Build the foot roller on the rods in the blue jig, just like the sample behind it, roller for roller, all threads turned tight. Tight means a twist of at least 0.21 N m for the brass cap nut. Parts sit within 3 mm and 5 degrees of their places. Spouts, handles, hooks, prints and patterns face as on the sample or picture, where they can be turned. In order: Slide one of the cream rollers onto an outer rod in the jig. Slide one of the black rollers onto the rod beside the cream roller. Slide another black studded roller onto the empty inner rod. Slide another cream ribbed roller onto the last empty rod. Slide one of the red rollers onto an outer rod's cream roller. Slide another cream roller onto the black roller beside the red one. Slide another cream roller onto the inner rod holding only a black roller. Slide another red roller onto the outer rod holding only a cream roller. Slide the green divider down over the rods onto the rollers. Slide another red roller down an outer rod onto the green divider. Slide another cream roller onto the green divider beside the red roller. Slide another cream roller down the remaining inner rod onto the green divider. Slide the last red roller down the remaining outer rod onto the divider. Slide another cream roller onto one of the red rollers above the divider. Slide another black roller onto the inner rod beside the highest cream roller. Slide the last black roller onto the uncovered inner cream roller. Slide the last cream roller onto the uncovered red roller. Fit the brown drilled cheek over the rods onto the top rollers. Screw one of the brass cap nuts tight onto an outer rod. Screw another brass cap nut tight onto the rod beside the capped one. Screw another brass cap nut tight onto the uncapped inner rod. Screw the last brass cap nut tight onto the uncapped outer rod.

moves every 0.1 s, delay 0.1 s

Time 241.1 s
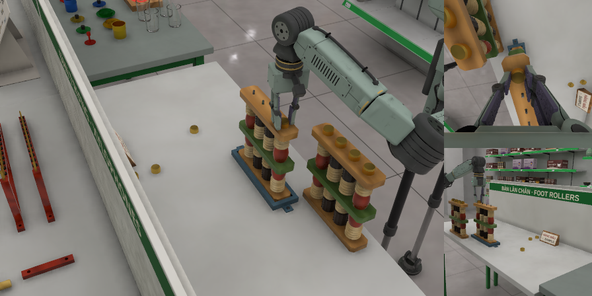C540 R536687501500600500401500487026e597660442

R500500499500556500500e500502499
R500500499500555500500e501501499
R500500499500555501500e500501499
R500500499500555501500e502497500
R500500499500557500500e500501499
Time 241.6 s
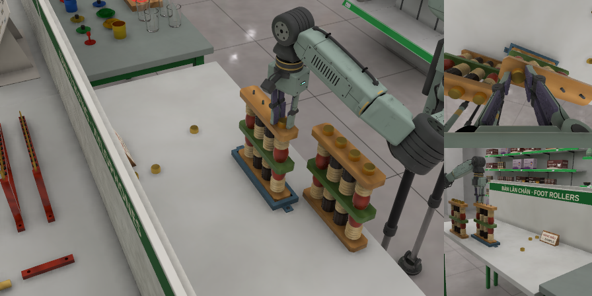C540 R536687501500600500437500577026e597660442

R500500499500557500500e501499500
R499500499500554500500e499503499
R499500499500549500500
R500500500500538500510e493512499
R500500500500515500506
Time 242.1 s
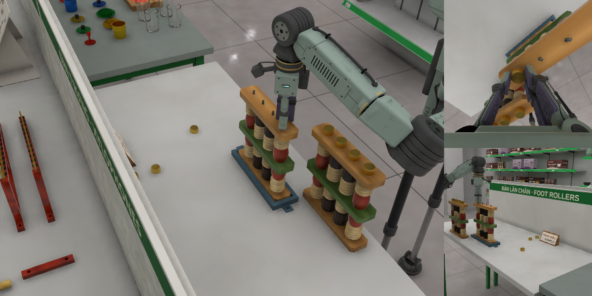C540 R536687500500600500530500595026e596662442

R500500500500489500500
R500500500500466500500e508488500
R500500500500452500500
R500499500500445500500e514479501
R500500500500444500500
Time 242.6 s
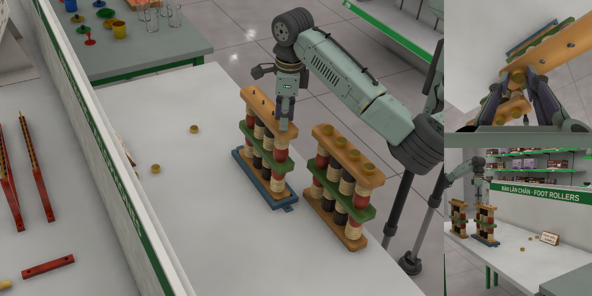C540 R536687500500600500504500600032e597659442

R500500500500444500500e514478504
R500500500500445500500e507489502
R500499500500444500500e503495500
R500500500500445500500e500500499
R500500500500444500500e500502499
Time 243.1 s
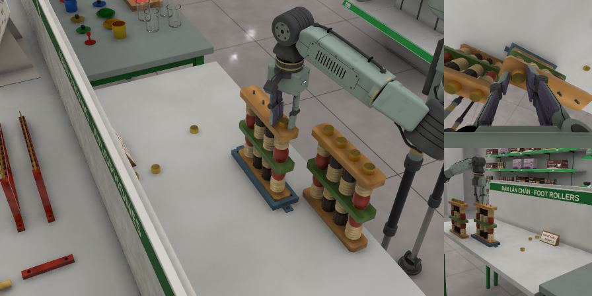C540 R536687500500600500411500546032e602651444

R500500500500443500500e501500500
R500500500500445500500e499501500
R500500500500444500500e500499500
R500501500500444500500e500500500
R500500500500443500500e499501500
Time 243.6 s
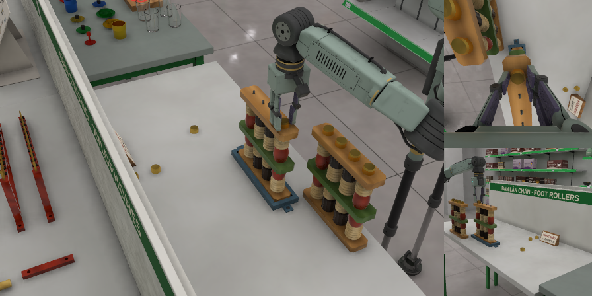C540 R536687500500600500410500457032e602651444

R500500500500443500500e500500500
R500500500500445500500e499501500
R500500500500445500500e500500500
R500500500500443500500e500500500
R500500500500444500500e499501500
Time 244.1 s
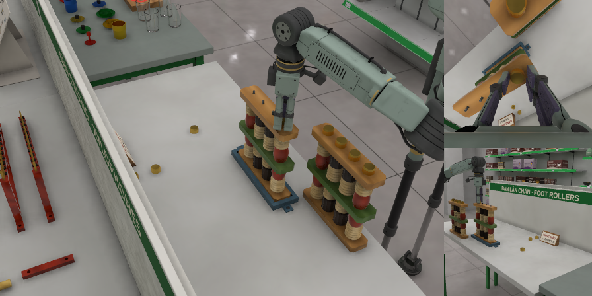C540 R536688500500600500491500400032e602651444

R500500500501443500500e501499500
R500500500501444500500e499501500
R500500500500445500500e500500500
R500500500500444500500e499500500
R500500500500443500500e499501500
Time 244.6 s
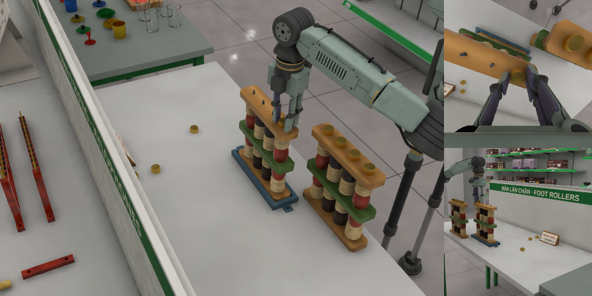C540 R536688500500600500580500440032e602652443

R500500500500445500500e501499500
R500500500500446500500
R500500500500451500500
R500500500500459500500
R500500500501476500500e502496501
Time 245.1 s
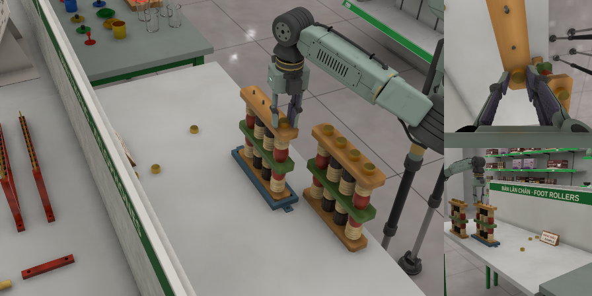C540 R536688500500600500594500534032e604648445

R500500500500491500500
hold
hold
R500500500500510500468
R500500500500521500500
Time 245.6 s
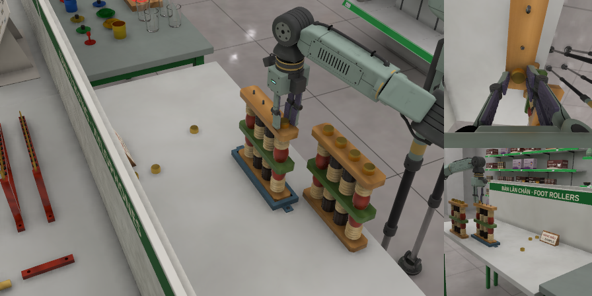C540 R536688500500600500584500554032e605647445

R500500500500536500500
R500500500500548500500
R500500500500554500500e488521496
R500500500500556500500
R500500500500556500500e490516498
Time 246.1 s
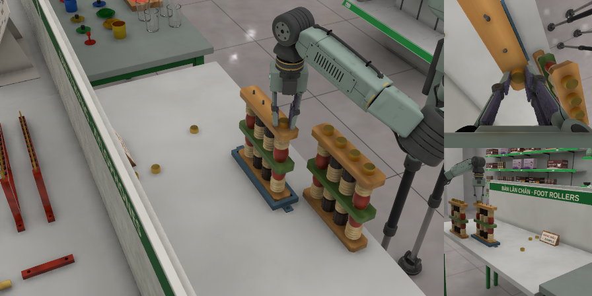C540 R536688500500600500599500488026e600656443

R500500500500556500500e497506499
R500500499500557500500e499503499
R500500499500556500500e500500500
R501500499500556500500e499502500
R501500499500557500500e500500500
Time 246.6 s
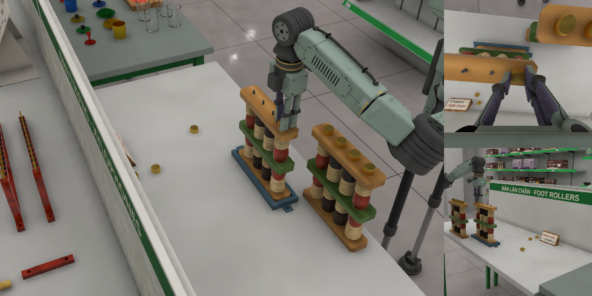C540 R536688501500600500541500409026e597660442

R500500499500556500500e502497500
R500500499500557500500e501499500
R500500499500557500500e500500500
R500500499500556500500e500501499
R500500499500556500500e502497499
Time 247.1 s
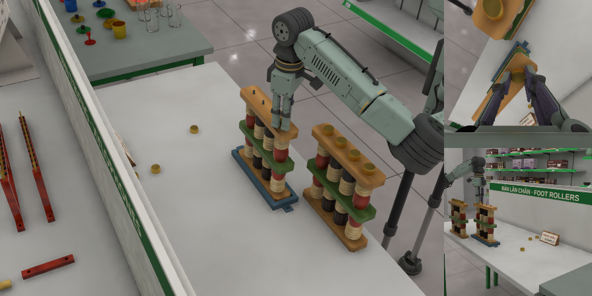C540 R536688501500600500443500418026e597660442

R500500498500557500500e500502499
R500500498500557500500e501500499
R500500499500557500500e499503499
R500500499500556501500e501499500
R500500499500555501500e501499499
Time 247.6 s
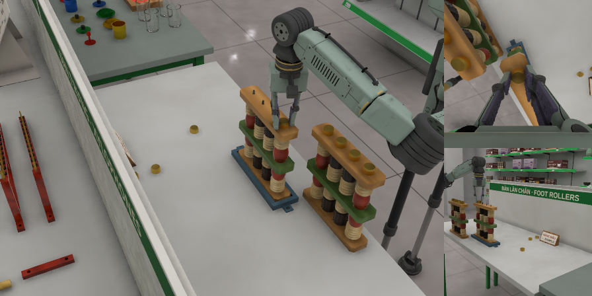C540 R536688501500600500400500508026e597660442

R500500499500555501500e502497500
R500500499500557501500e500501499
R500500499500556501500e500501499
R499500499500556501500e499503499
R499500499500556500500e501500500
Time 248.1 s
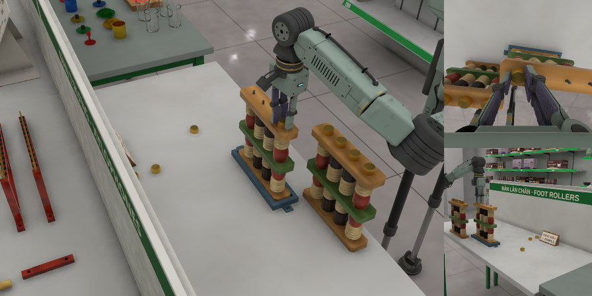C540 R536688501500600500455500589026e597660442

R500500499500555500500e497505499
R500500499500550500500e495510499
R500500500500540500510e500500499
R500500500500515500506
R500500500500490500500e507489500
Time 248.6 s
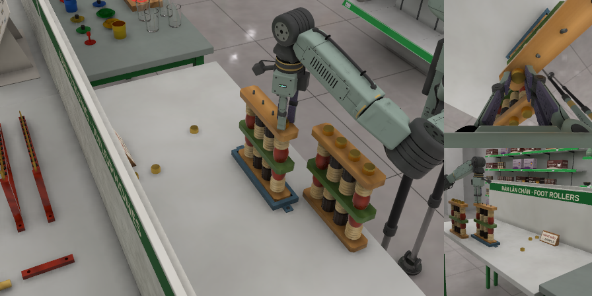C540 R536688500500600500543500590028e596662442

R500500500500468500500
R500500500500454500500e512481502
R500499500500447500500
R500500500500445500500
R500500500500447500500e506492501
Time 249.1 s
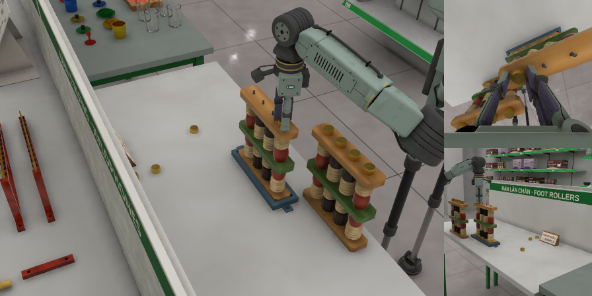C540 R536688500500600500487500599032e601654443

R500500500500447500500e501499500
R500500500500446500500
R500500500500446500500e501499500
R500500500500447500500e500500500
R500500500500447500500e498504499
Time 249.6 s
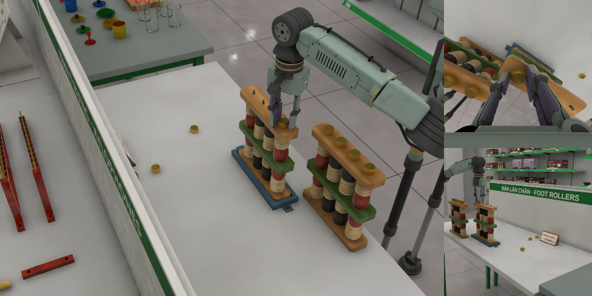C540 R536688500500600500410500545032e602651444

R500500500500446500500e500501499
R500500500500447500500e500501499
R500500500500446500500
R500500500500447500500e501499500
R500500500500448500500e498504499
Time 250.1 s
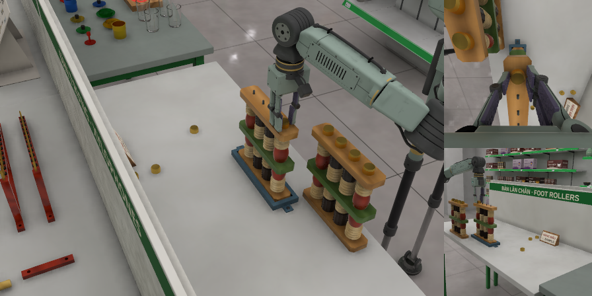C540 R536688500500600500418500442032e603651444

R500500500500447500500e499502500
R500500500500447500500e499502500
R500499500500447500500e500500500
R500500500500453500500e498503499
R500500500500463500468
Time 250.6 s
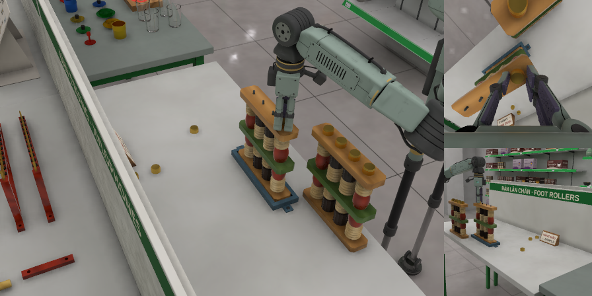C540 R536688500500600500491500400032e602652444

R500500500500486500500
R500500500500511500500
R500500500500533500500
R500500499500547500500
R500500499500552500500e489520497
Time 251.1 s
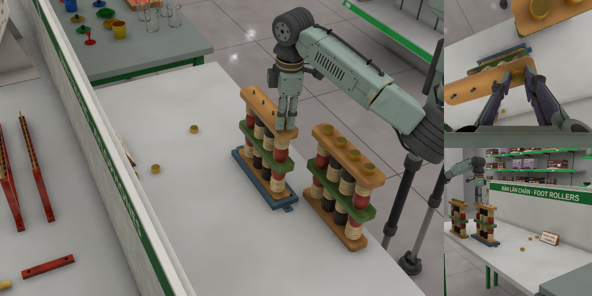C540 R536688501500600500501500400027e600655443

R500500499500554500500e495509499
R500500499500554500500e498503499
R500500499500553500500e500500500
R500500499500553500500e500500500
R500500499500553500500e501499500
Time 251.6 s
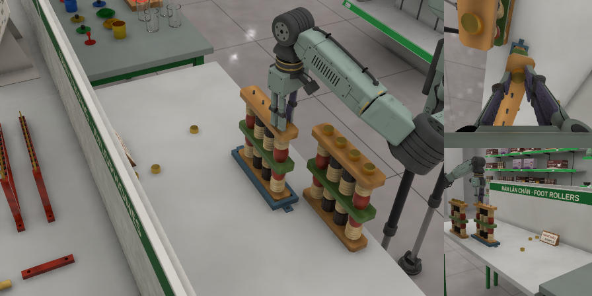C540 R536688501500600500418500443026e597660442

R500500499500554500500e500501499
R500500499500554500500e501500499
R500500499500553500500e500501499
R500500499500553500500e501500500
R500500499500554501500e500501499
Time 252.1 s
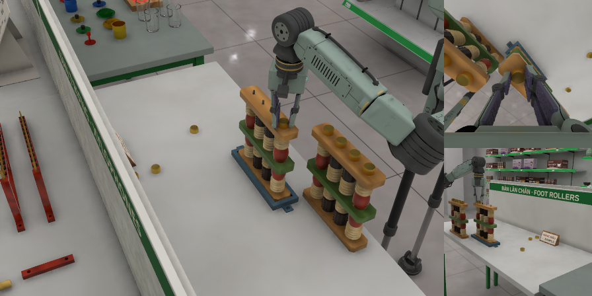C540 R536688501500600500407500536026e597660442

R500500499500553501500e501500499
R500500499500553500500e500501499
R500500499500551500500e500501500
R500500500500491500500e500500500
hold
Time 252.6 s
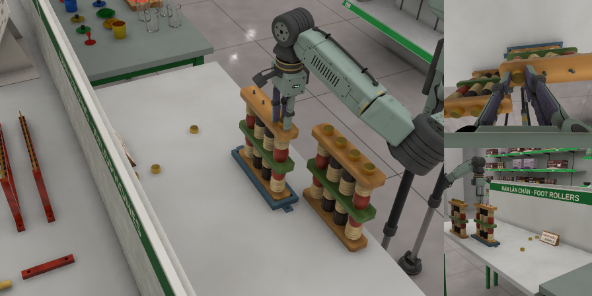C540 R536688501500600500476500597027e597660442

R500500500500484500500
hold
hold
R500498500500505500500
R500498500500511500500
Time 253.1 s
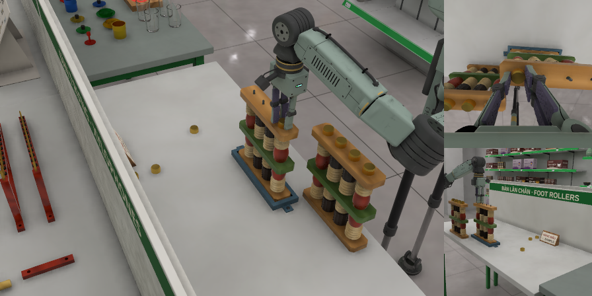C540 R536688501500600500452500588026e597660442

R500498500500514500500e498502500
R500498500500514500500e502495501
R500498500500513500500e505491501
R501498500500511500500
R501498500500509500500e502497500
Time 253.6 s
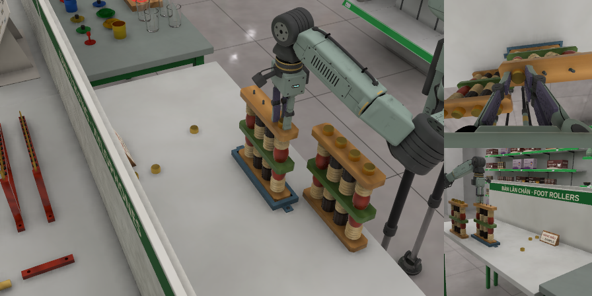C540 R536688501500600500470500596026e597659442

R500498500500507500500
hold
hold
R500500500500500500500
hold
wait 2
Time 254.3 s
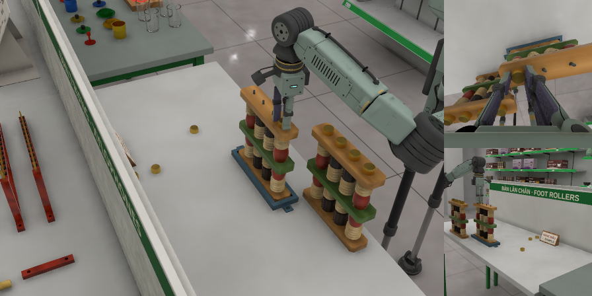C540 R536688501501600500479500598026e597659442

R500500500500500500510
R500500500500500500507
hold
hold
R500499500
R500492500
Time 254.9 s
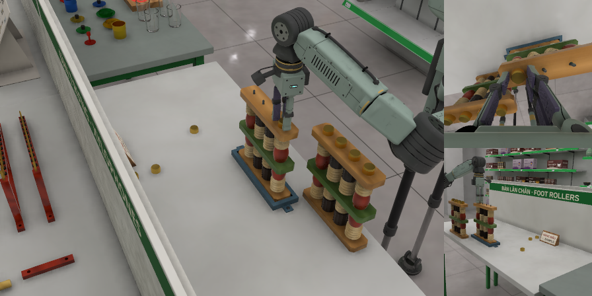C540 R536688501501600500479500598033e597659442

R500485500
R500483500500498501500
R500486499500495500500
R499491498500485500500e504488504
R497496497500474500500e507486503
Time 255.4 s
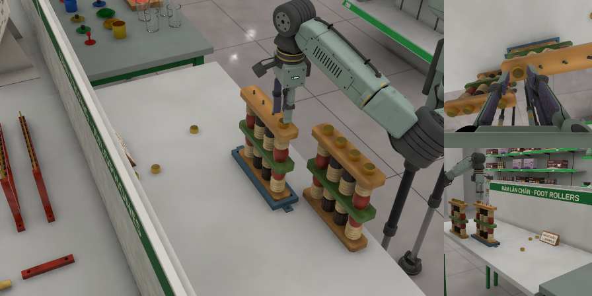C540 R536681500500600501474499596033e598655444

R496499496500463500500e509485503
R495499495500456500503e510484504
R495499495500452500503e507487504
R495499495500451500500e502495502
R493499494500451500500e499499501
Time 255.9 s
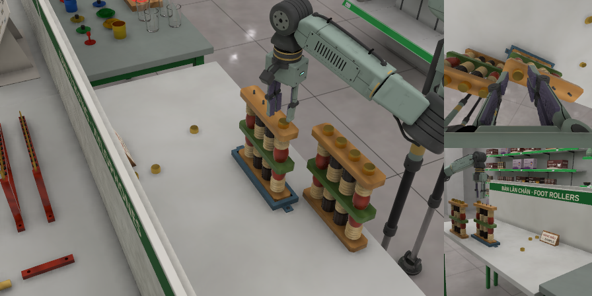C540 R534680498500600500420500560036e601649446

R491499492500451500500e497501501
R488499490499452500500e498497503
R486500487499451500500e495502503
R484500486500450500500
R482501485500451500500
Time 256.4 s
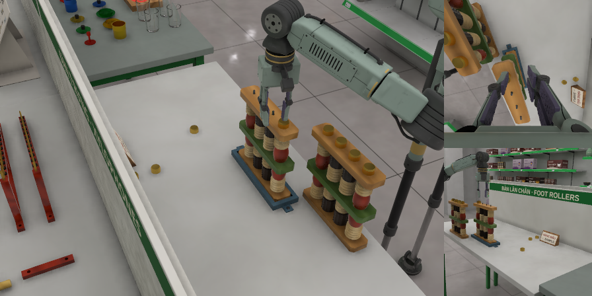C540 R529679493500600500403500474036e600648447

R480500483500451500500
R479500482500451501503e490504504
R478501481499451501500e487507505
R477502480499452500500e489502508
R475501479500450500500e489497512
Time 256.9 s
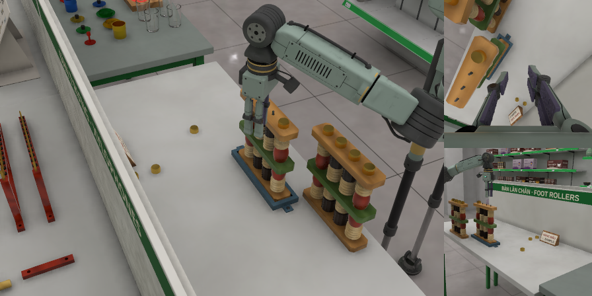C540 R517680483500600500469500405039e595649451

R475500478500450500500e489497514
R475501478499452500500e487499515
R474501479499454501500e484501517
R477501481499459501500e484502516
R480501483500465501500e485503516
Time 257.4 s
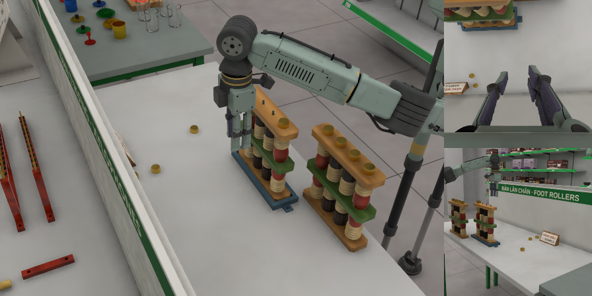C540 R503680472501600500554500416039e586649460

R486501488500476501500
R491500492499484501500
R495500496499492500500
hold
hold
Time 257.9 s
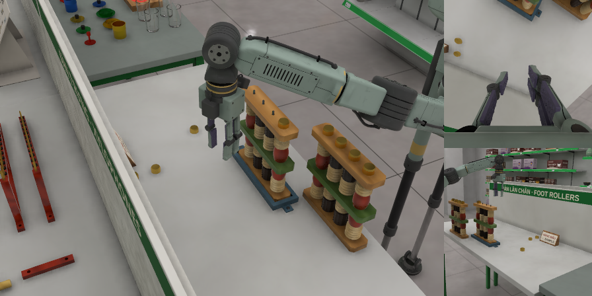C540 R498680467500600500579500438039e582651464

hold
hold
B500499500
B499497501
B499493502
B498490503
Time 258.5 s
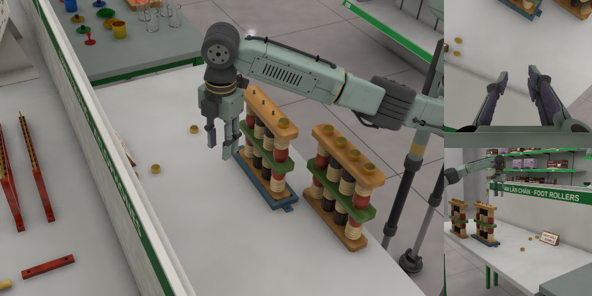C540 R498681467500600500578500438039e582651465

B498487504
B497484505
B497481506
B496479507
B496476508
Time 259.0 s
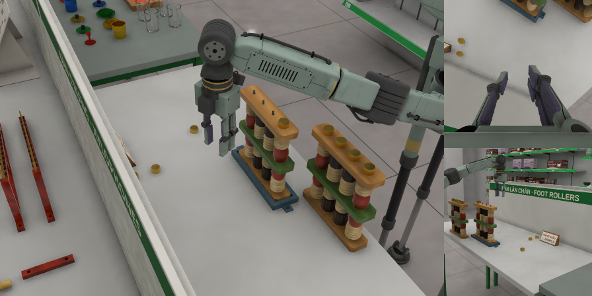C540 R496680471500600500579500439039e580651470

B496473509
B495471509
B495469509
B494467511
B494464512
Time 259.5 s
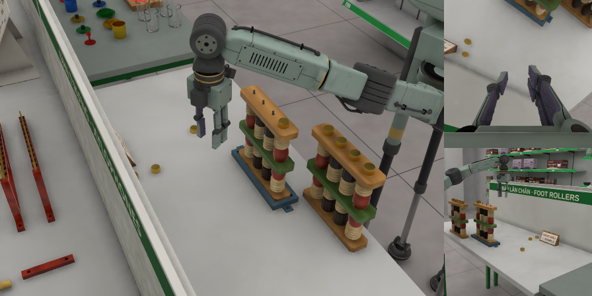C540 R491681478500600500581500442039e576651479

B494463512
B493460512
B493459513
B493458513
B493456514
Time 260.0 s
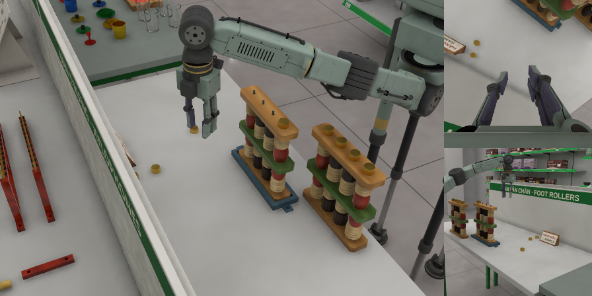C540 R485681487500600500584500445039e569651492

B493456514
B492454515
B492453515
B492453515
B492453515
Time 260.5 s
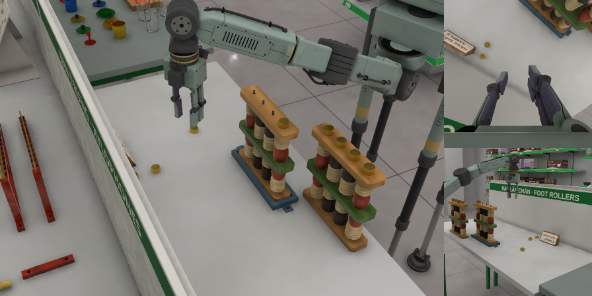C540 R477680497500600500587500450039e561651507

B492453515
B493454514
B493454514
B493454515
B492455515
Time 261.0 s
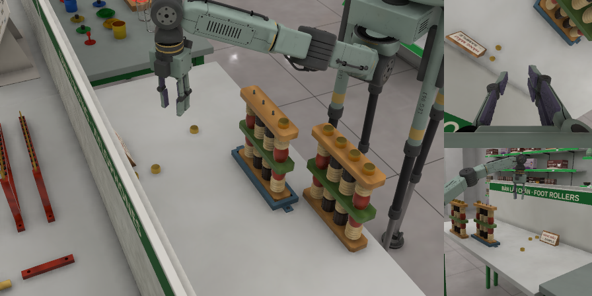C540 R468681508500600500589500455039e551651522

B492456514
B493457513
B494459513
B494461512
B493463512
